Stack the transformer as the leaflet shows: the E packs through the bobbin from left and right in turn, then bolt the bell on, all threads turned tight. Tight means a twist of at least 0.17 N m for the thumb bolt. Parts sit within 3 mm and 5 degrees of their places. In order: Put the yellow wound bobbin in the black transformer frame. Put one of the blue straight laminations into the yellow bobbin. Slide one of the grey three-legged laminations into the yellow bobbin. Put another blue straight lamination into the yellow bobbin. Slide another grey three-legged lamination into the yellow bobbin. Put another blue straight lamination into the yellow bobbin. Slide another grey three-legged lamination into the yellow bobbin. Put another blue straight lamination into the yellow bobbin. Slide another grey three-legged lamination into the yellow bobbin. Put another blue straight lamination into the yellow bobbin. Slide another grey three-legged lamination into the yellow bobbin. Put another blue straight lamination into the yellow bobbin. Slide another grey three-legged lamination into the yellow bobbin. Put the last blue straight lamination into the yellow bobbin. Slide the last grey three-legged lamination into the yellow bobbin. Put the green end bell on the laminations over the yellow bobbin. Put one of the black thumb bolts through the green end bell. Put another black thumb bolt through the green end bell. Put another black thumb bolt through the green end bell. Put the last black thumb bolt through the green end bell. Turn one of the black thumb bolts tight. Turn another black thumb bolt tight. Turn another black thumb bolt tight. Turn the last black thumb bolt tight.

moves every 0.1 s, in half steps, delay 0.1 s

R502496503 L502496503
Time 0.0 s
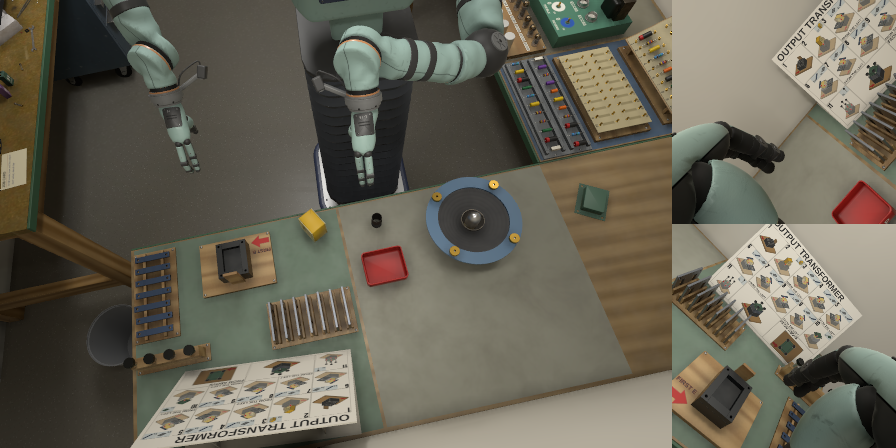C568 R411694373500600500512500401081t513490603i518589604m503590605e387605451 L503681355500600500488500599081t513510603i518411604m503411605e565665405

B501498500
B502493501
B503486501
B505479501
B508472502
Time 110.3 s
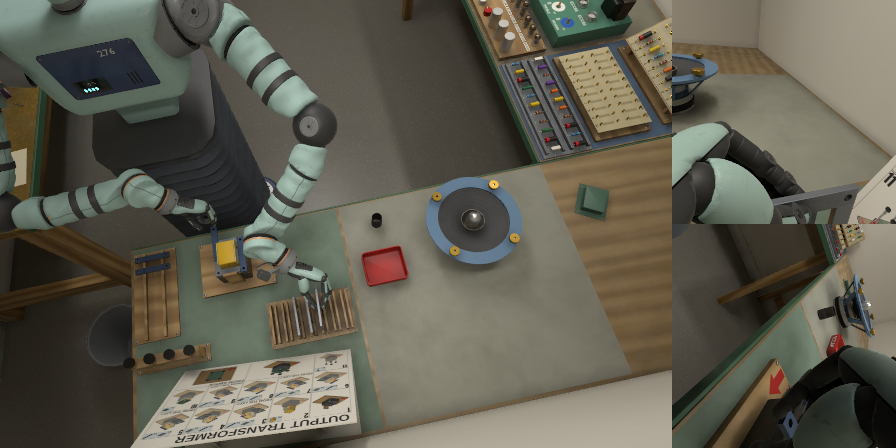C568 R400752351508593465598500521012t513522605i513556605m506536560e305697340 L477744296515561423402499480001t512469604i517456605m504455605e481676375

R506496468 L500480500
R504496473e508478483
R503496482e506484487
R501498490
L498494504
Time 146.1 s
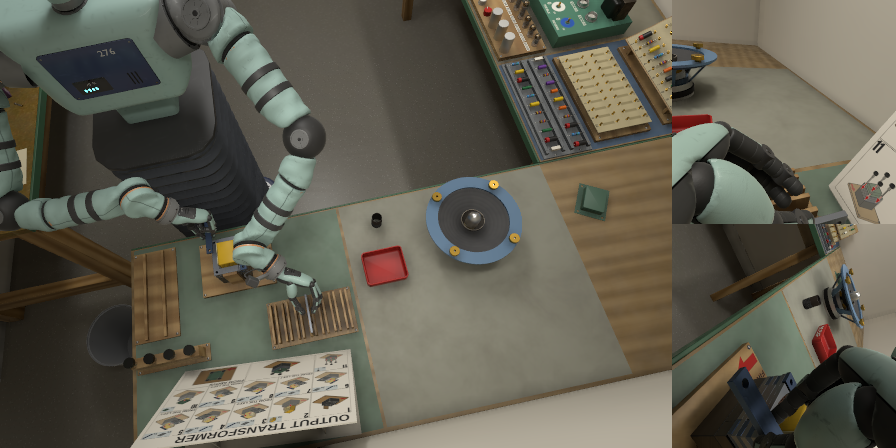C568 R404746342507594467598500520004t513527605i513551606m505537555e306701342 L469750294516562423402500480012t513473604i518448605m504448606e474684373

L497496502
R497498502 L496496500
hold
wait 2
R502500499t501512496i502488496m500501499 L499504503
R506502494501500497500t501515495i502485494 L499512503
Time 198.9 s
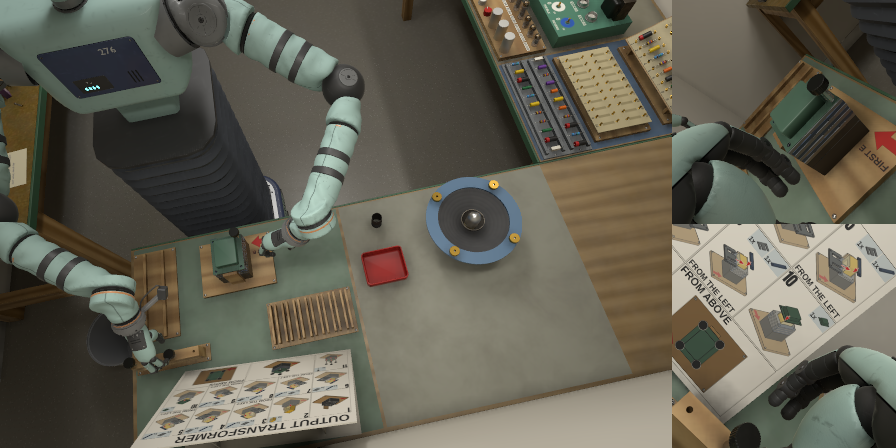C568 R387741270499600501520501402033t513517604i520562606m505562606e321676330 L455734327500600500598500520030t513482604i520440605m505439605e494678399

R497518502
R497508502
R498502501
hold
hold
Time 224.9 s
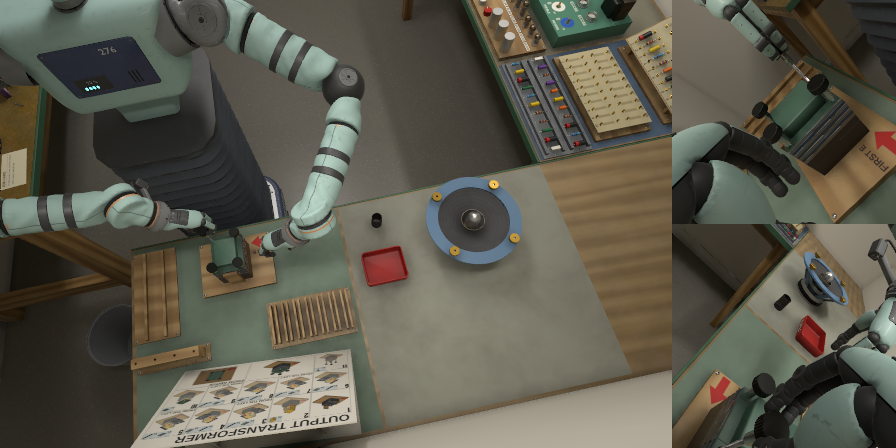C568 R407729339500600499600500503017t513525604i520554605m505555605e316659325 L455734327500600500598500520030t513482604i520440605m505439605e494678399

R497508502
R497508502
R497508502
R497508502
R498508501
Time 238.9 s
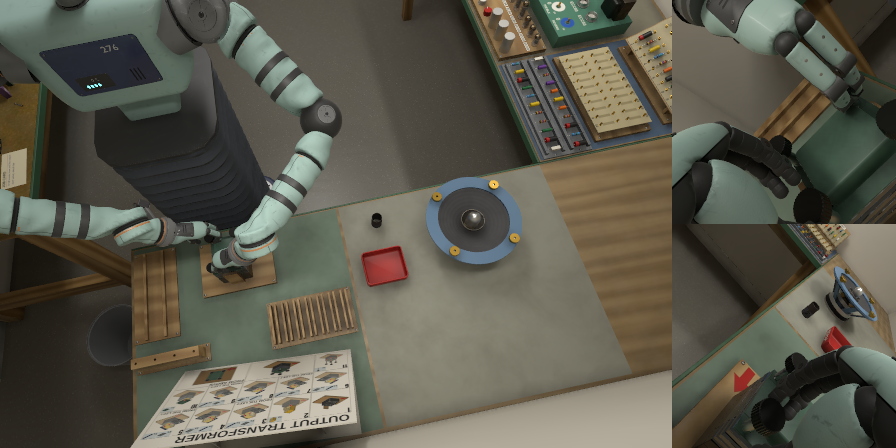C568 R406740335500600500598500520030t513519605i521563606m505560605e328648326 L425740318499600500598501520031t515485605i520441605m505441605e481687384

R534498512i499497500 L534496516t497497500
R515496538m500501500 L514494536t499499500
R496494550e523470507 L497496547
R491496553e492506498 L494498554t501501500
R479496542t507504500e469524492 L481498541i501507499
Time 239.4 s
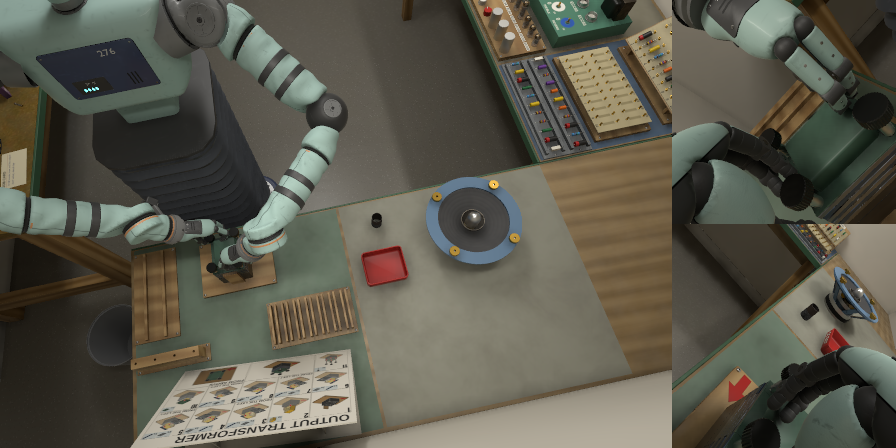C568 R410740339500600499598500520033t506514605i520559606m505559605e334647327 L429740322500600500598501520032t512480605i520436606m505436606e485686389

R459496517t509508500 L460500516m501507499
R460496490t503504500 L459496488i500501500m500505499
R483500470t500501500e514466503 L484498467m500501500
R502500458e525474506 L504500457
R505500449i500501500m499495499 L507498455
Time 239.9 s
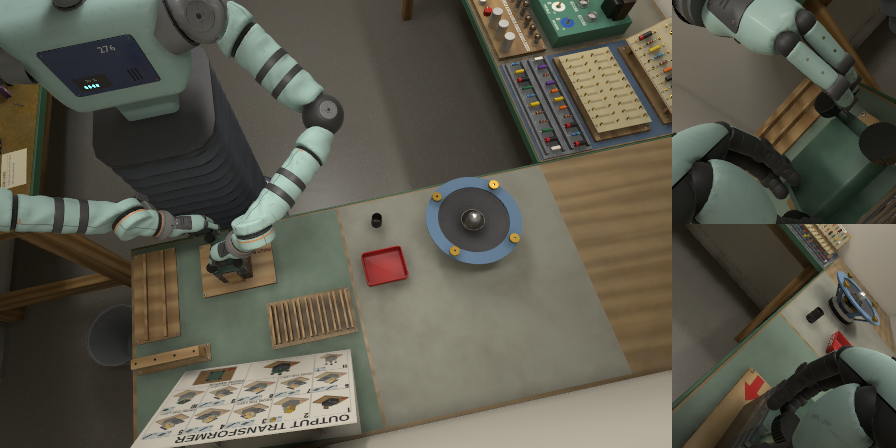C568 R404740340500600500598500521030t513520605i520559606m507566606e328647326 L423740323500600500598500520028t519482605i520441605m505441605e483687387

R516500459m499492499 L515498464
R533498481i499495499m500495499 L533498484t492494499
R534498512m500499500 L534498512
R514496536i500499500 L514494536t499499500
R495494551500500500500m500501500e517482504 L496494550
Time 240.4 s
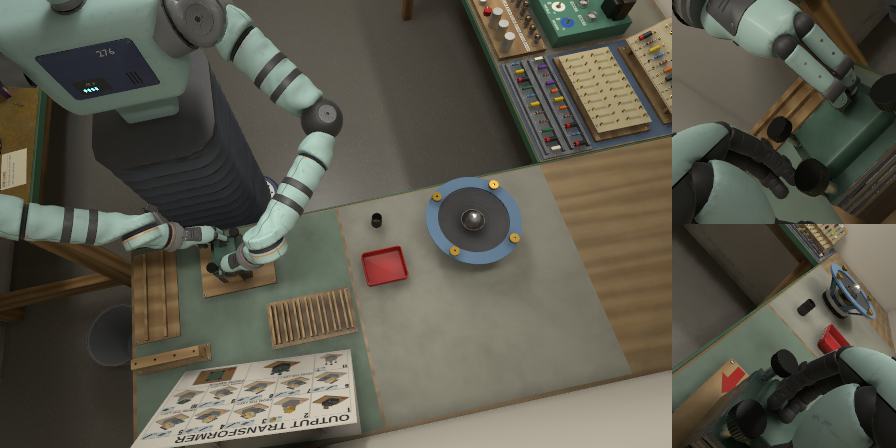C568 R410741335500600500598500520027t513519605i520559605m506559605e331651326 L430740318500600500598500520028t512481604i520439606m505441605e483686385

R492496555500500500500e480524494 L494496554
R479496542t508503500e463532490 L481498541t501500500i501507499
R457494518t511508500e453512490 L458498520i500505499
R460496493e472488494 L460496493i500501500m501505499
R484500472t500501500e506474501 L484498467m500501499
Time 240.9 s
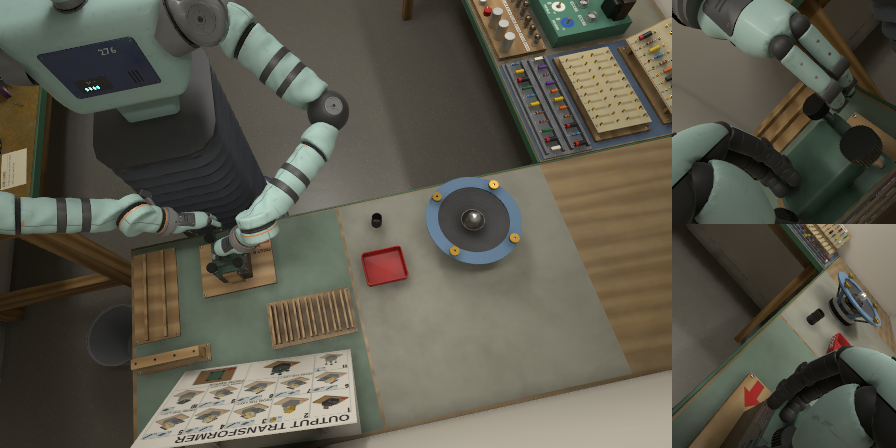C568 R405740343500600500598500520029t513518605i520560606m506559605e326651325 L425740326500600500598500520028t513481605i520441605m505439606e486687390

R508500469e522484505 L508500469i500499500
R520500480e519502504 L521498484
R517500494m498494499e511510502 L520498494t493500500
Re503506501 Lt494499499
Rm500499500 Lt498500499
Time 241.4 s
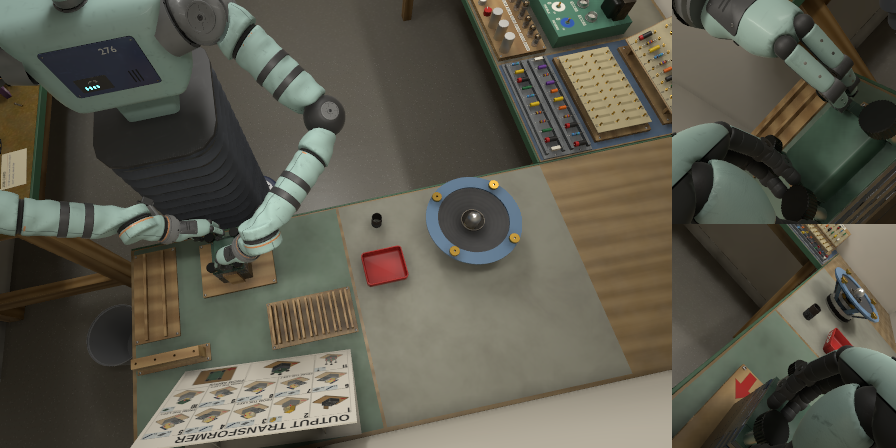C568 R407740338500600500598500520028t513519605i520560606m505560605e329649326 L427740321500600500598500520028t514481605i520441605m505440605e483687387

Rm500501500 L496496505t501500500
Lt501500500
Rm500501500
R499498503
R501500502
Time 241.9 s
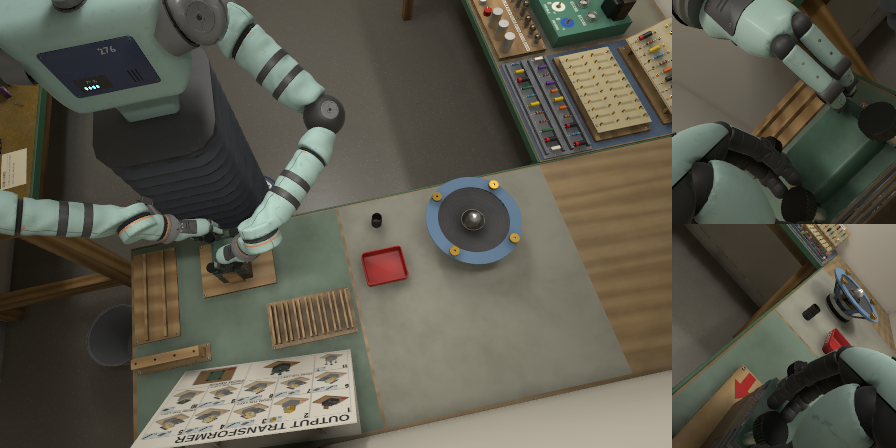C568 R407740338500600500598500520028t513519605i520560606m505560605e329649326 L427740322500600500598500520028t512481604i520441605m505440605e484686387

hold
hold
hold
R495498503 L498496504
R495498503499498498500t500503500i500496500m500497500 L498498504500496500500t500498500i500502500m500502500
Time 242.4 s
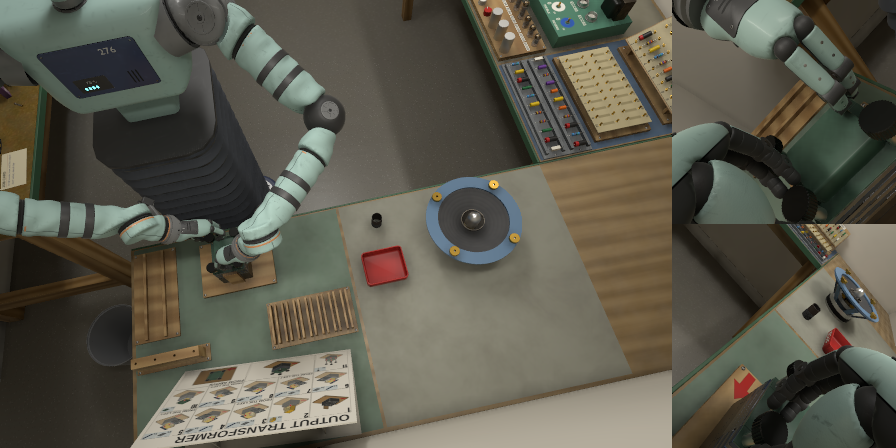C568 R407740338500600500598500520028t513519605i520560606m505560605e329650326 L427740321500600500598500520028t512481604i520441605m505440605e484686387

R497498502497484499500t500505500i500494500m500495500e482526497 L497498502500482500500t500496500i500505500m500504500
R498498504498466501500t500505500i500494500m500495500 L497496502499466498500
R498496504500458500500t499505500i500494500m500495500 L498496501499458498500t500496500i500505500m500504500
R497496502502456499500t499500500i500494500m500495500 L498498501500456500500t500502500i500501500m500504500
R497498502500464500500t500505499i499496499m500498499 L498498504500466500500i500499500m500504500
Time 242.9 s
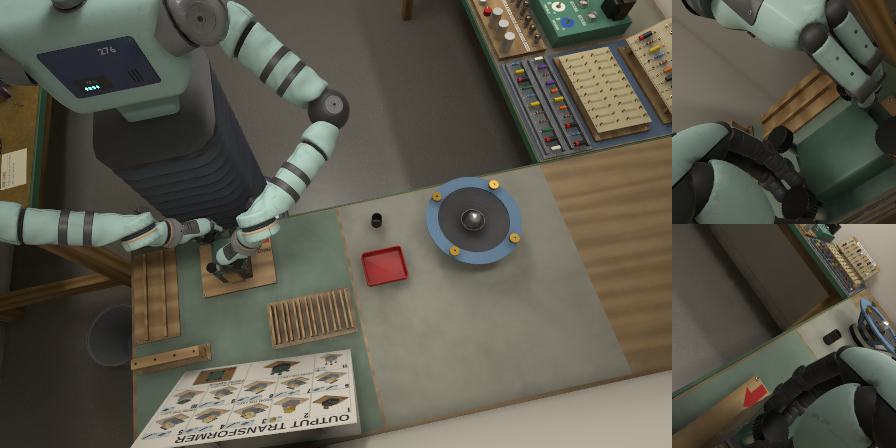C568 R407740338500600499590500544020t513522605i520554606m505555606e324660326 L427740321500600500589500545021t512478604i521445605m505445605e486686391

R497498502500482500500t501518494i498490496m500493496 L498498504500484500500t501495499i499503499m500501499
R497498502t502530488i497485494m500488494 Lt502482495i498509497m500507497
Rt503533485i497482493m499485493 Lt503471489i498515495m499512494
Rt502532485 Lt503475491i498513496
Rt502532485i498482493m499485493 Lt502479493i498512497m500510496
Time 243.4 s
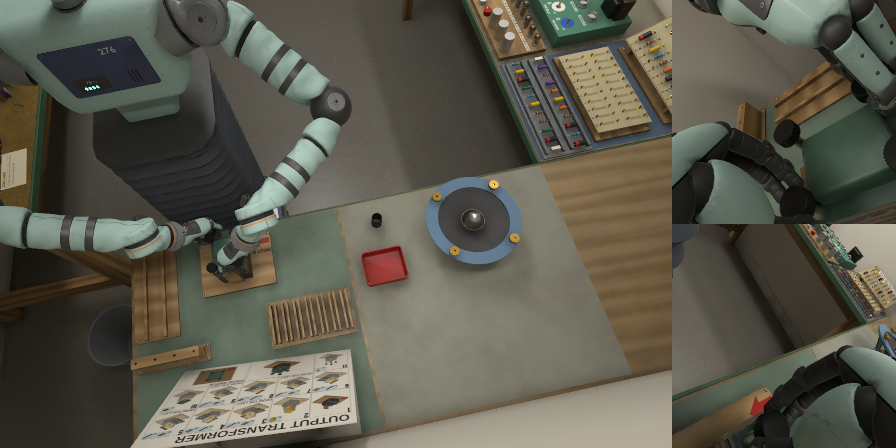C568 R407741338500600500584500555016t514524604i520553606m504553605e323666327 L427740322500600500583500555017t512476604i520447605m505446604e487686393

R499496503499508498500i498481492 L498496501500508500500
R499496503499526498500 L498496501500526500500
R498496501500540500500i495484493e512450492 L497496502500540500500
R500496500500544500500 L497496502500544500500t501475490i498513495m499511495
R500496500498544501500e544420503 L497496502500544500500t501472488i498514494m499512495
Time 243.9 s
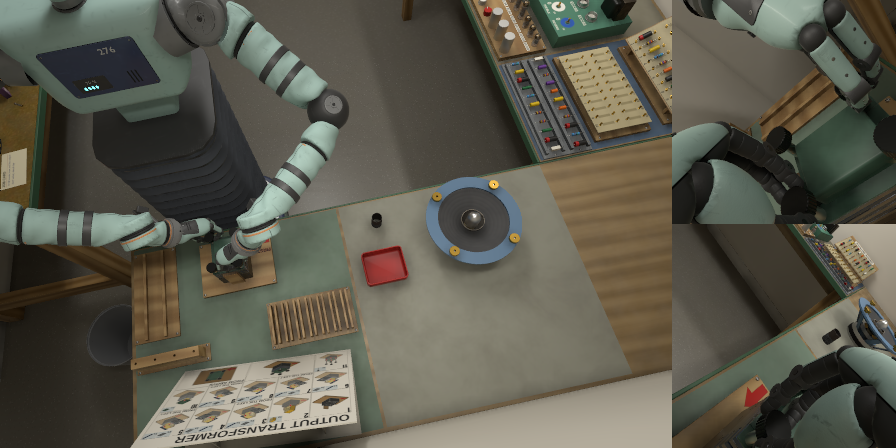C568 R407741338500600500592500539014t512525604i522550605m503553605e324659326 L427740322500600500592500540017t514477604i520447606m505447604e486686390

R498496501500542500500 L497496502500544500500t502469486i498516493m500513494
R498496501502540499500 L498496501500542500500
R499496498499540498500 L497496502500540500500
R498496497499542498500 L497496502499538498500t501470487i497516494
R498496497499542498500 L498496504499540498500
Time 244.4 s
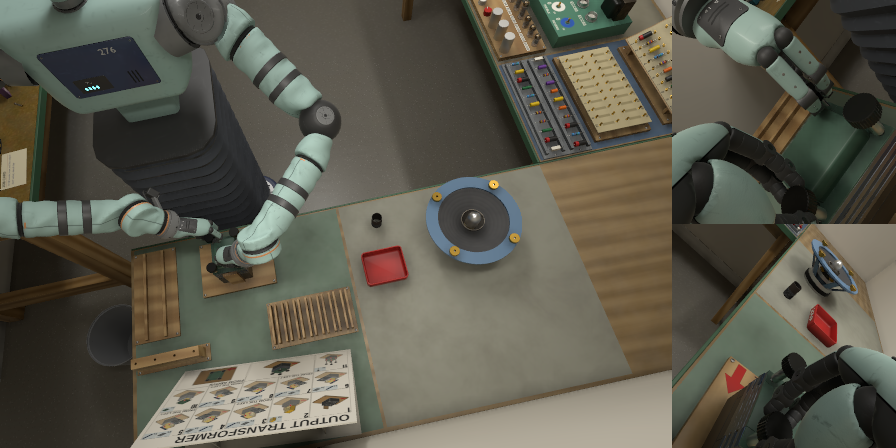C568 R407741339500600500600500498015t510525604i519552605m502554605e323658325 L427740321500600500600500497017t514476604i521447605m506447605e481686383

R499496498498562501500e483560511 L498496504502560499500
R498496497498584501500t507527488i498485494m502486493 L498498504502582499500t500474489i498514495m499511495
R497496495498564497500t503512497i499494498m501494498 L497496502500562500500t499488497i499506498m499505498
R495496496498526497500t501500500i500501500m499500500 L497496502499526498500t499500500i501500500m500499500
Rt501499500m499501500 Lt499501500i500499500
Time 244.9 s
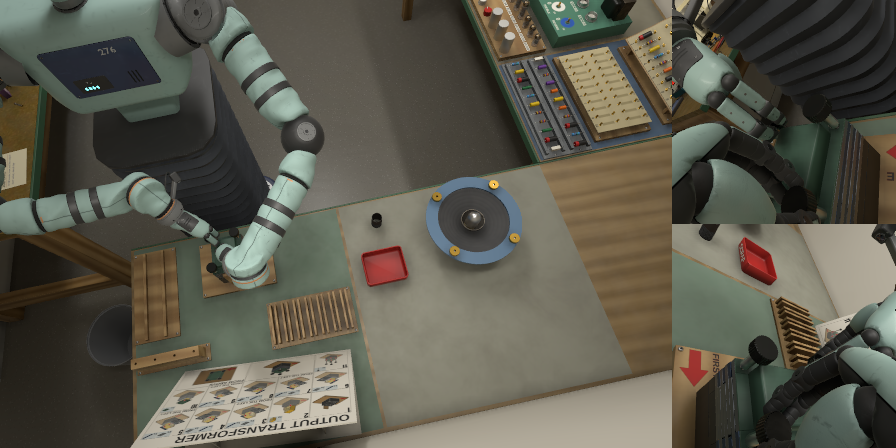C568 R407741338501600500585499447017t508524604i520552605m504555605e319674329 L427740322500600500585500447018t516477604i520446605m505447605e473684372

R497496499498498501500t501499500i499502500m499502500 L498498501500498500500t499501500i500498500m501498500
R497498499499466503500t501499500i499502500m499502500 L498498501502464499500t499501500i500498500m500498500
R497498502501426502500t501496500i499504500m499504500e500436481 L498498501502426499500t499504500i500496500m500496500
R498498504500424500500t502495500i500505500m501504500 L498496501500426500500t499504499
R498496501500442500500t502497500i501504499m502502500 L499496503498442501500
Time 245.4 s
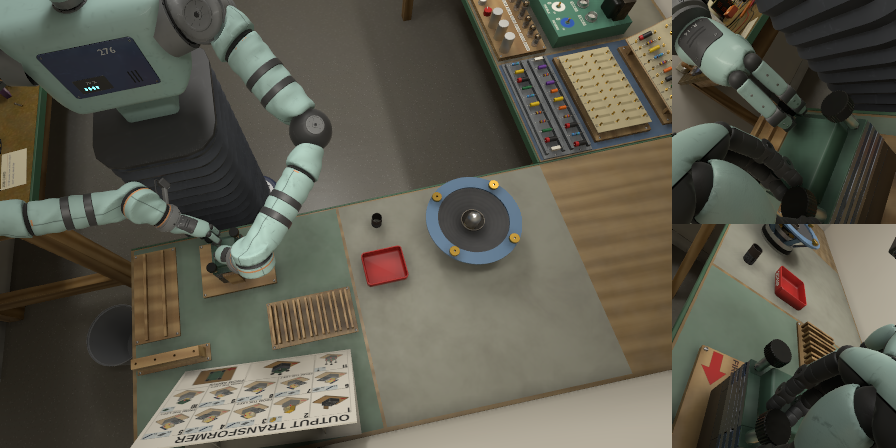C568 R407741338499600500596500471023t510521604i519557606m502557605e319668327 L427740321501600501596500471024t515480605i520443605m506443605e477685377

R499496503502454499500t502499500i501502500m502501500 L499496503498454501500t499500500
R497496507503456501500m502500500 L499498503498458501500m500499500
R497496502500462500500t501501500e568418509 L497498502500462500500t499499500
R501494497499480498500e518482503 L498496501500478500500t499499500
Re463550495
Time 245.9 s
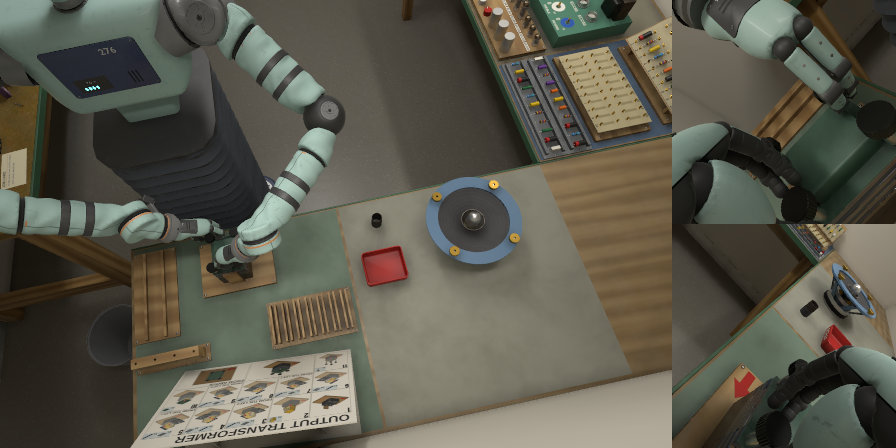C568 R407740338500600499598500519029t512519604i520560606m505560605e330649326 L427740322500600500598500519028t514481604i520441605m506441605e484686386

Re443582496
Re446590504
Re454596513
Re462594522
R498498501498482501500t501505500i500494500m500495500e479574523 L500496504500482500500t499496500i500505500m500504500
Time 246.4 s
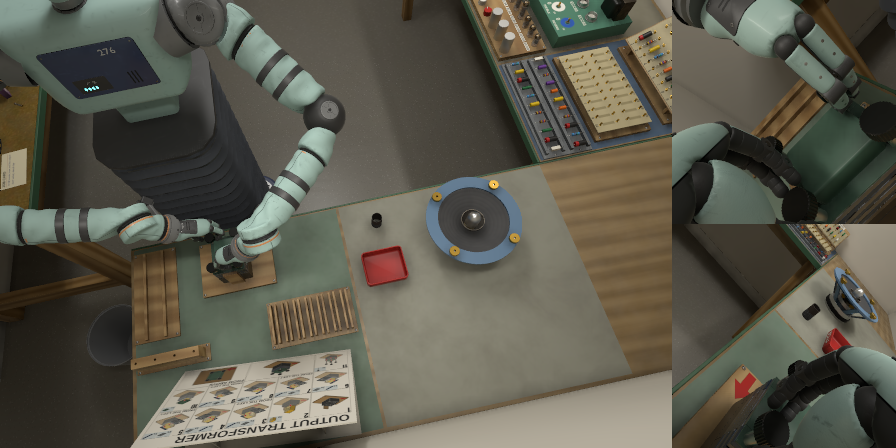C568 R407740338500600500598500520028t512519604i520560606m505560605e318668327 L426740321500600500598500520028t513481604i520441605m506440605e484686387

R498500501498442501500 L500498504500440500500
R499498503500430500500i500494500m500495500 L499498503500430500500t500496500i500505500m500504500
R500494504501460497500t500504500i500498500m500500499 L498496501498462501500t500496500i500506500m500504500
R499496503t500510497i499494498m500495498 Li499503499m500502499
Rt502523492i498489496m499490496 Lt502484495i498508497m499507497
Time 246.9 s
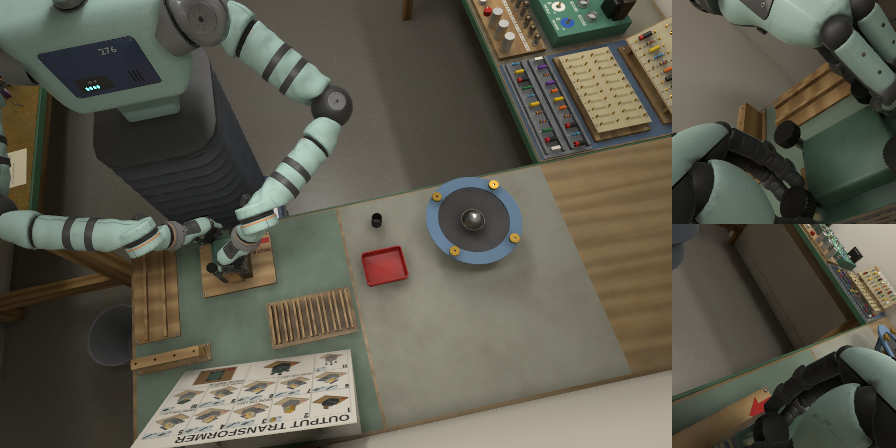C568 R407740338500600500584500555021t513521605i520554606m505555605e319678330 L427740322500600500584500555020t512478604i521446606m506444605e488686392

Rt503533485i498484493m499485493 Lt504472489i497513495m499512495
Rt503531486i498485494 Lt505468485i497515494m499513494
R498496501500520500500t503531486i497484494m500485493 L498496501500520500500t505468485i497516494m499514494
R498498501498560501500e476486492 L498496501502560499500t505469486
R498498501498588501500e468502499 L497496499502588499500i498517494
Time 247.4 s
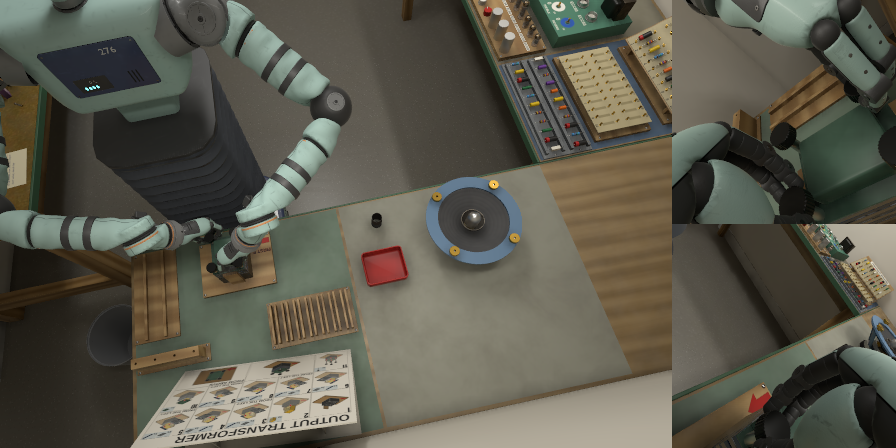C568 R407741338500600500587500550016t512524604i520552605m505553604e318678330 L427740322500600500587500550016t512475604i520447605m505446604e487685392

R497498499500598500500t507531485i498485494 L496496500500598500500t502472488i498517494
R499498498499602498500 L497496502500600500500t498479492i498514495m501509496
R499496498498602497500 L496496505500600500500t496476490i497515494m501510496
R498494497498582497500t511531486i497487495m498483493 L496496505500582500500t496473488i497517493m501511495
R497494495499542498500t512531486m497482492 L498496504500542500500t495470486i498518493m501512495
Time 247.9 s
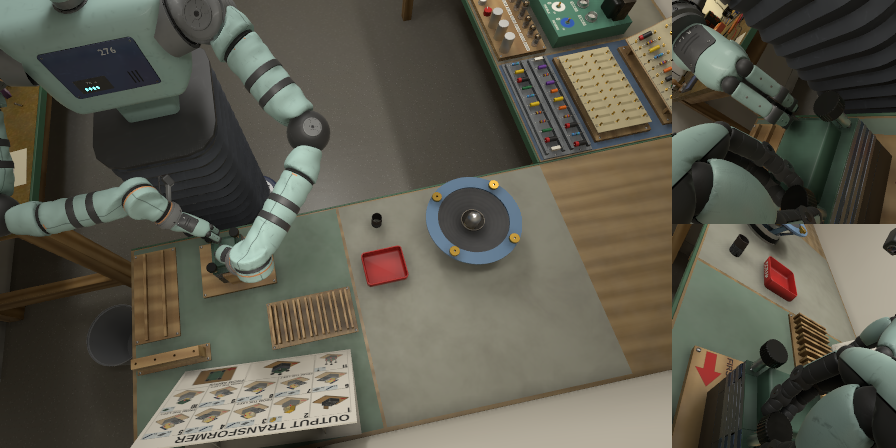C568 R407741339500600500590500456015t507525603i521550604m507555605e313688334 L427740321500600500590500456015t518475604i519446605m504448604e476684375

R497496495497514499500
Lt494470486
Rt513531486 Lt493470485
Rt508518494i497493497m501491496 Lt497483494i499510497m500507497
Rt500502500i500499500m501499500 Lt499498500i500501500m500501500
Rt500499500i500501500m501501500 Lt500501500i500499500m500499500
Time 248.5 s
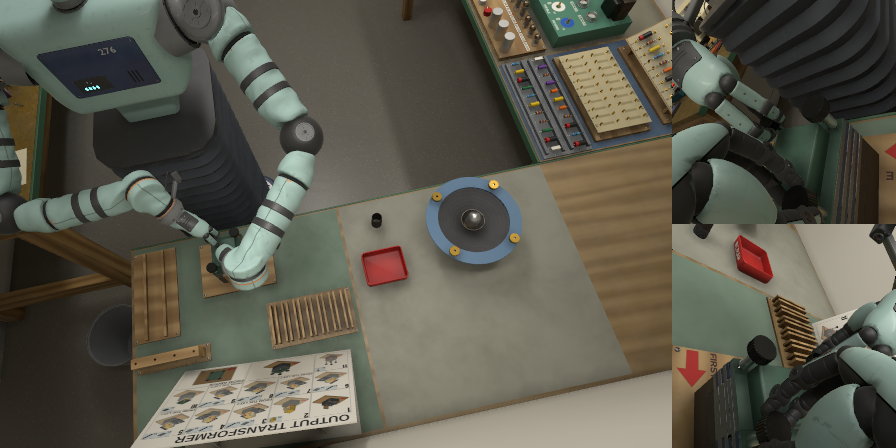C568 R407741339501600499584499446015t508524604i522550605m503554605e314692337 L427740321499600500584501446015t519475604i520447605m504448605e472683372

R496496498t500499500i500501500m500502500 Lt500501500i499498500m500498500
R496494500t501499500i499501500m500502500 L499496503t499501500i499498500m500497500
R497490502501500502500t500499499i499502499m500503500 L499490503t499502500i500497500m500497500
R498484501t502494500i499507500m500506500 L498482501499498498500t497505500i500495500m500494500
R498474501500498500500t503495500i499508500m501504500 L497474502t496504500m501495500
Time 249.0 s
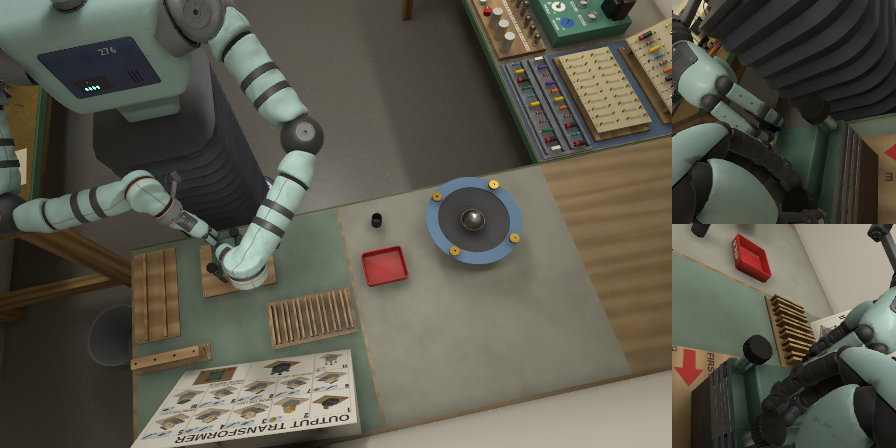C568 R407740338500600500584500446021t508521604i522554605m504557605e314691336 L427739322500600500584500446021t519478604i520444606m504445605e473682372

R494474494500490500500t504497501i498507500m501502500 L499472510500490500500t495503500
R489484483500476500500i498502500 L504482521500476500500t496501500
R489492471500466500500t502501500 L510492534500468500500
R487494461500464500500 L512494545500464500500
R492494453500464500500 L506496551500462500500t499500500
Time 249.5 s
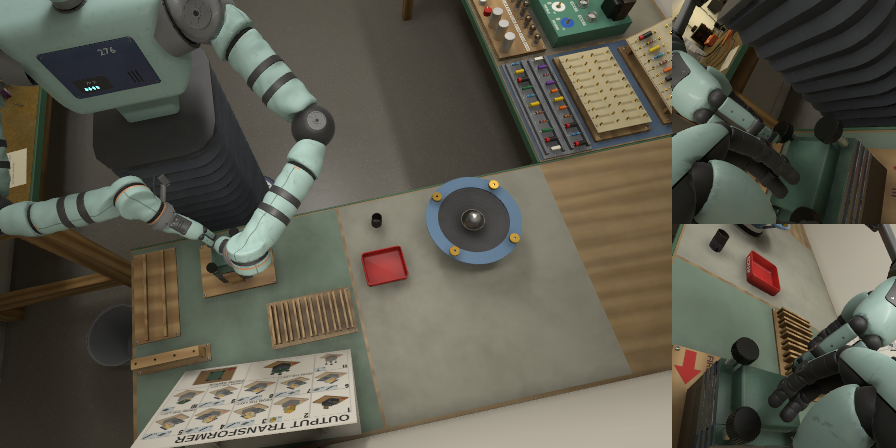C568 R406736335500600500590500457031t511517605i520561605m505560605e311685333 L428735325500600500590499457030t514482604i520439606m505440605e480681378

R504496455500462500500 L493496549500464500500
R515496457500462500500 L481496545501464502500
R523496462500464500500 L474500541501462502500
R526500469500464500500 L473502532500464500500
R519506481499462498500 L479506523500464500500
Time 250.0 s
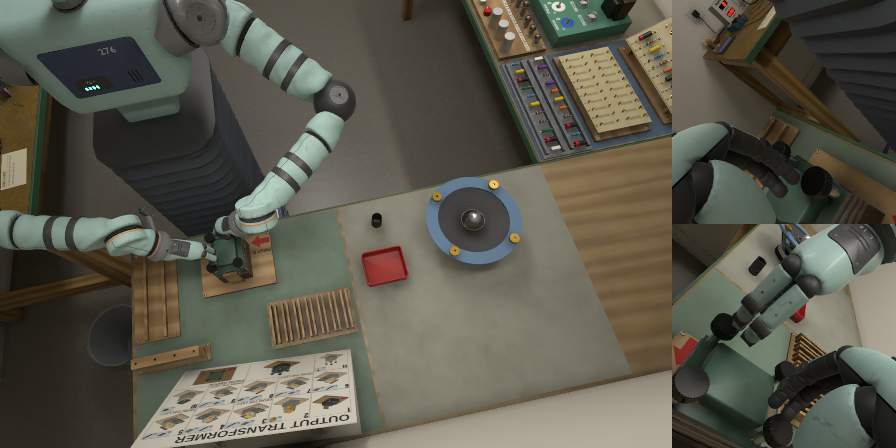C568 R408735322500600500600500495030t512518604i520560605m505560605e314675329 L426735338500600500600500496030t513482604i520439606m505440605e490681393

R509510492499466498500 L485512514500468500500
R502514499498478501500 L493514507500480500500
R497514502498490501500 L497512502500490500500
R497508502 L498508501
R498502501 L498504501
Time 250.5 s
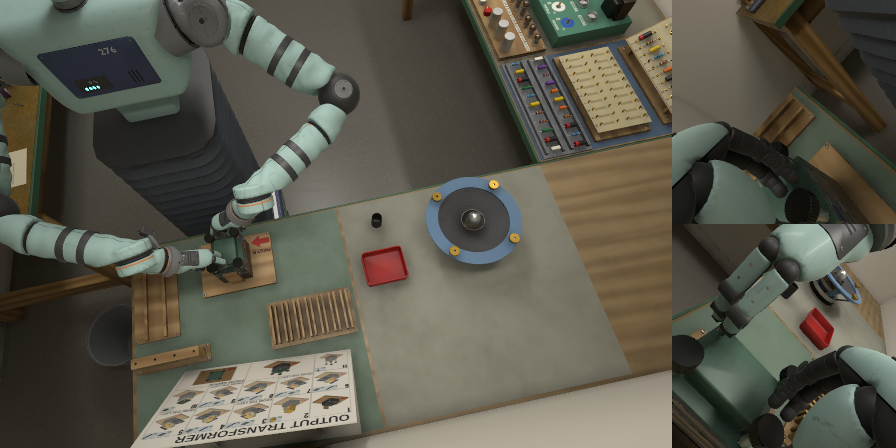C568 R411738319500600500598500519030t512518604i520560605m505560605e320678330 L423738341501600500598499519030t513482604i520439606m505440605e492684399

R498500501
R497498502
hold
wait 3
R496496500
hold
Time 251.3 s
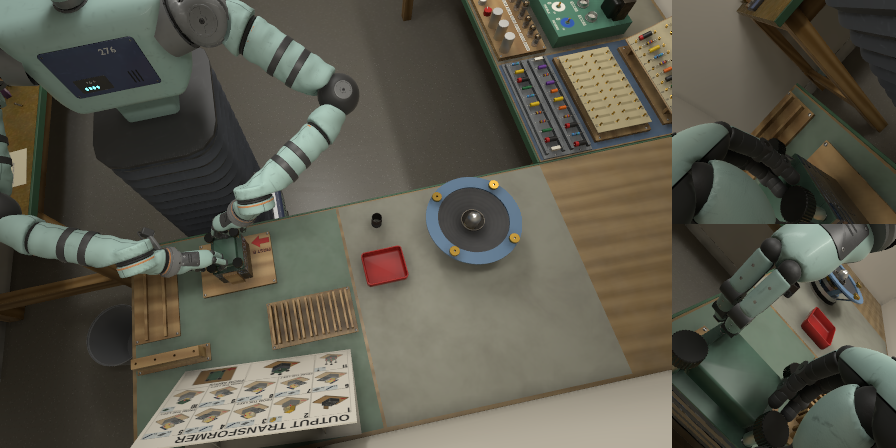C568 R411740319500600499598500519030t512518604i520560605m505560605e320679330 L423739341500600500598500520030t513482604i520439606m505440605e491684399

hold
R515496486t501501500i500499500m500499500 L513498487i500501500
R529496475502500499500t501504500m500498500 L525500477498500501500t500499500m500501500
R516498499t500501500m500499500 L515500498
R498498530t500505499i500498500m500497499 L498500527500500500500i500504499
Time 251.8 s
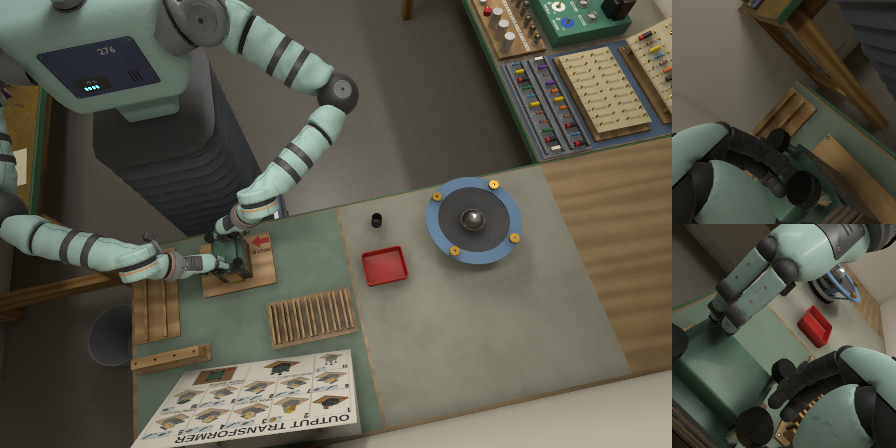C568 R413739316500600500598500519029t512518604i520560605m505560605e325679331 L425739339500600500598500520031t513482604i520438606m505440605e491684398

R490496544t501500500i500500501m500501500 L493498545i500506499
R488496548t506501500 L490498547i500508499
R471496533t510504501i500501500 L472498530i500507499
R457496506t507506500 L457498506i500501500m501505499
R472498478t501502500 L473498479i500499500
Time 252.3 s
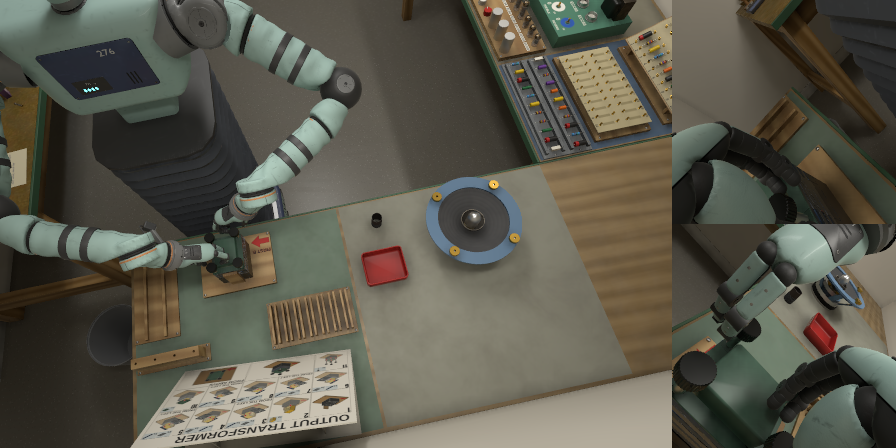C568 R412739322500600500598500519030t511516604i520560606m505559605e319679330 L423740345500600499598500520029t513481604i520441605m505438606e493684402

R494500461 L496498460i500498500
R503500453t498499500m500496499 L504498455m500499500
R507500455m499492499 L508498457t494497500m500499500
R523500473m499493499 L523498476t492493499
R538498500i499493499m500498500 L540498503t496494499
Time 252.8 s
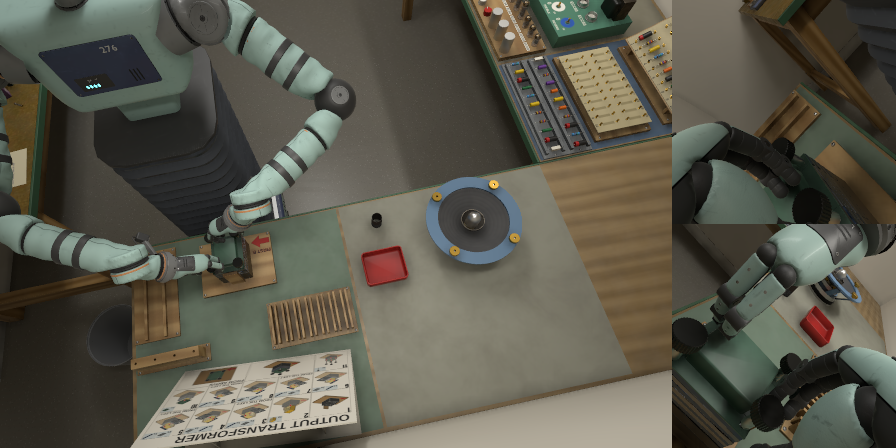C568 R409739315500600501598500520031t513519604i521565606m506560605e320679331 L421740337500600500598500520032t515485605i520441605m506440605e489685395

R525496529i500498500m500501500 L525496529t500498499
R502494544 L502494544t501500500
R490494547 L492496550
R488496548 L489496545i501507499
R472496527t506506500 L471498525i500506499m500505499
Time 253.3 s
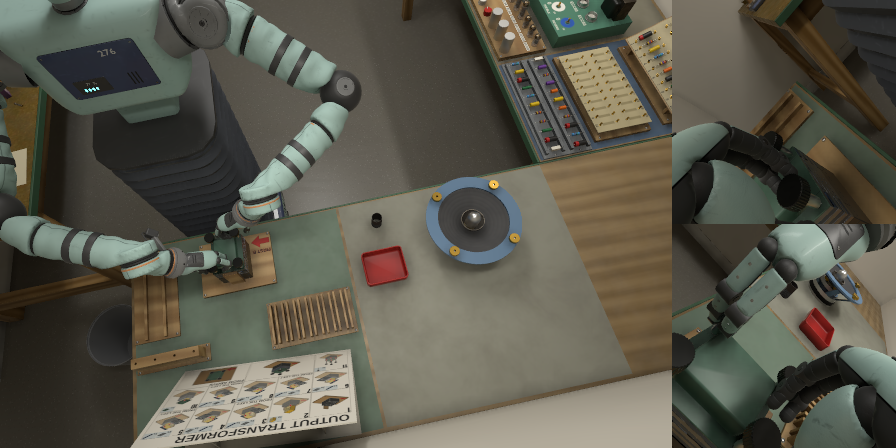C568 R413740320500600500598500519033t508514605i520559605m505560605e322679331 L425740343500600499598500520032t512480604i520437605m505436606e493683402

R455496500 L456500502i500501500m500506499
R471498476t501502500 L472498478m500502500
R496500460 L494498461
R503500453t499500500 L503498456
R505500456m499492499 L508498457
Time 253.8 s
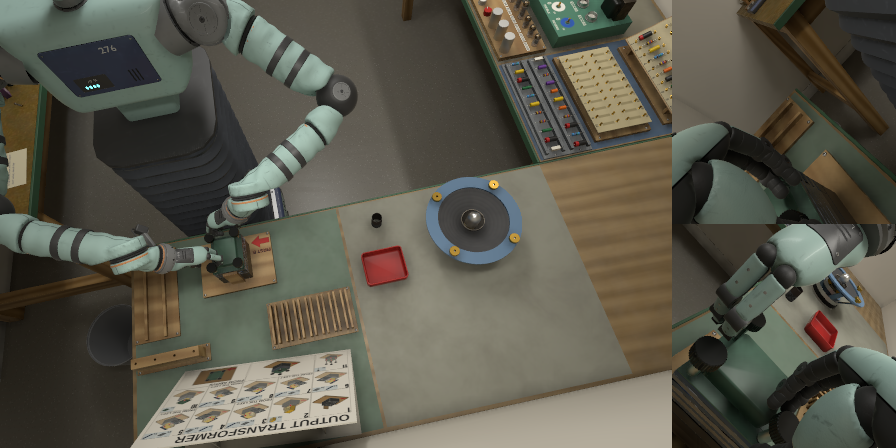C568 R408739319500600500598499520031t513519605i520560606m506566606e317679330 L419740342500600500598500520030t518483605i520441605m505441605e490685398

R523500473m499493499 L524498475t492493499
R539500499i498493499m500498500 L540498500t495493499
R526496526i499497499m500501500 L526496526t499498500
R502494544i500499500e492492495 L502494544e511502529
R491492549i500501500 L490496551t501501500
